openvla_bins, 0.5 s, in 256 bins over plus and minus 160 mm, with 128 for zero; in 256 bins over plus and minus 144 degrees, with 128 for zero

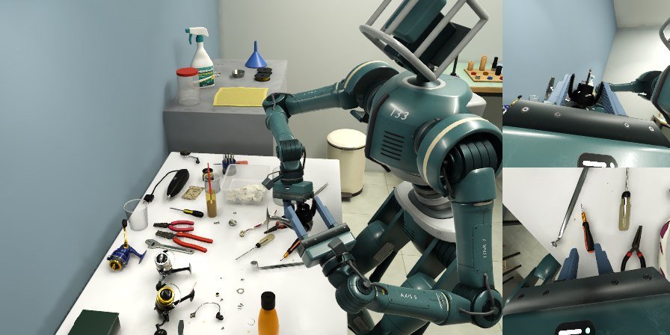R 126 158 1314, 10 98 19, -74 -5 67, 30. L 115 88 1005, -43 -77 48, 90 -30 32, 56. Base. Camera 1609, -2 -87 -49

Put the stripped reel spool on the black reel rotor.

130 137 131 128 128 128 70 128 128 128 128 128 128 108 128 128 128
